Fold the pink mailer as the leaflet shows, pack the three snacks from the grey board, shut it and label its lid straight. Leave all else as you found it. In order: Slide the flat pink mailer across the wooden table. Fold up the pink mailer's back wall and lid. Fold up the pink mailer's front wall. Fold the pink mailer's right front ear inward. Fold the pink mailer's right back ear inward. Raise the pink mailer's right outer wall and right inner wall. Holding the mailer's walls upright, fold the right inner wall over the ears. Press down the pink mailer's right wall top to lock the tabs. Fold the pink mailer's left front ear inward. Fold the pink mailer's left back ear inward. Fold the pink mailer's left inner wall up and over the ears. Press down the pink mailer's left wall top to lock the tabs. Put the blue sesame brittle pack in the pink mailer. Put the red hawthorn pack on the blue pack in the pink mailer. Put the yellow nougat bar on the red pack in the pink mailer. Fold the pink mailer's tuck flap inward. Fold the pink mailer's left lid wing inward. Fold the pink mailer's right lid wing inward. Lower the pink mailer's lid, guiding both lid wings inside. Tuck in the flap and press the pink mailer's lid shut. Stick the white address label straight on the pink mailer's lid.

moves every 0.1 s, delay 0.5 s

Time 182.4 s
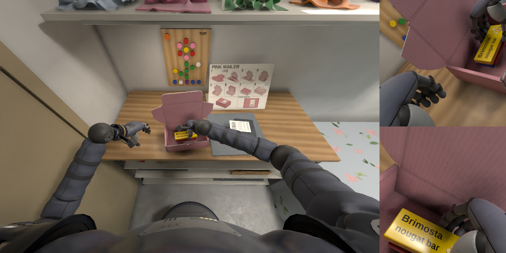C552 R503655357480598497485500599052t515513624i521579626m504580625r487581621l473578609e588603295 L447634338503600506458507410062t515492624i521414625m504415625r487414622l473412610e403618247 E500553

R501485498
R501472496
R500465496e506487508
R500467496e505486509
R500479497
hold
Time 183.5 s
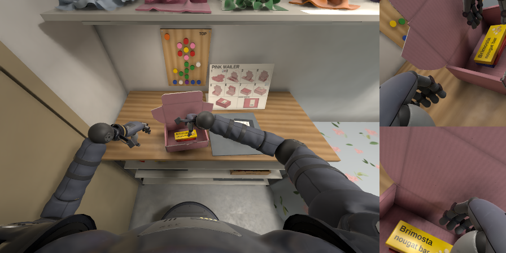C552 R504640355480598497485500599061t515509624i521585626m504585625r487585621l473587609e591598299 L447634338503600506458507410062t515492624i521414625m504415625r487414622l473412610e403618247 E500553

R506452487512496494500t500503500i500498500m500499500r500495500l500495500 L497497519500489485500t500490500i500512500m500512500r500512500l500509499
R506452491511496494500t501512498i500493499m500497499r500496500l500496500e506479510 L497498519500489485500t500490500i500512500m500512500r500512500l500510500
R505453497510497494500t501500500i500498500m500499500e503477513 L497498520499489485500t500490500i500512500m500512500r500512500l500512500
R502456509508498496500t501510498i500491499m500495499e498477514 L497498520499489485500t500490500i500506500m500505500r500506500l500511500
R498459521505498497500t500498501i500499500m500498500 L497498520500489486500t500496500i500505500m500505500r500504500l500505500
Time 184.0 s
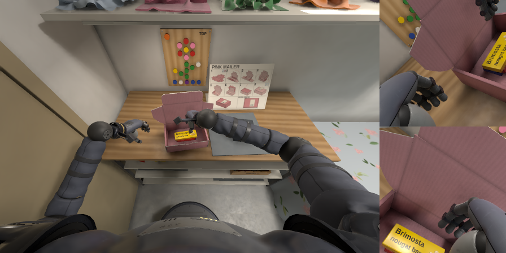C552 R506626352485599508481489598040t515520624i521575626m504574625r487574621l473576609e594594300 L447634343517598507469512406042t515482624i521425625m504425625r487425622l473422610e406620248 E500553

R495464532t500507499i500496499 L498498519500489486500t500496500r500502500l500503500
R494468537501499500500t499496501i500502500m500499500 L498499519500490485500t500498499i500503499m500501499
R494470539501500500500m500499501 L497499519500490485500t501489497i500506498m500503499
R494472536 L498499519500489486500t500498500i499500500m500501500
R496483523 L498499519500489486500i500499501m500500501
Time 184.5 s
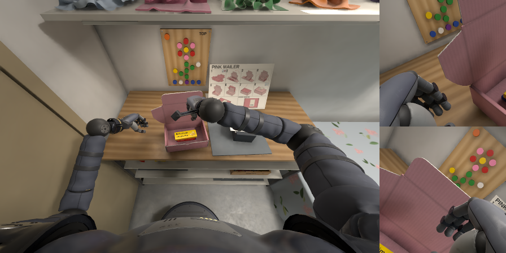C552 R508602354493597524475475593026t516528623i521567625m504571625r487571621l473573609e595582306 L446632354542590512492516402016t515469625i521438626m504438625r487438622l473437609e414623252 E500553

R499494508 L498499519500489485500i500497501
L498498518500489485500m500499500
L499499518500489486500
L499499519500489486500
L498499519499489485500e513501509
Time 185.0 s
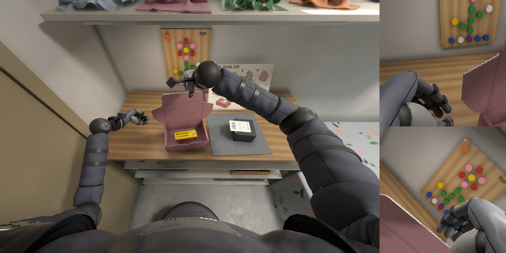C552 R505587372494597525474475593030t515524624i521569625m504570626r487571621l473572609e587573313 L446631365562576521516514402008t515464624i521442625m504441625r487440622l473438609e422626256 E500553

L498499518499489485500e505500507
Re502497500 L499499517500490487500e502499505
L499499510500494492500e501499503
L500500503e500500501
L500500500
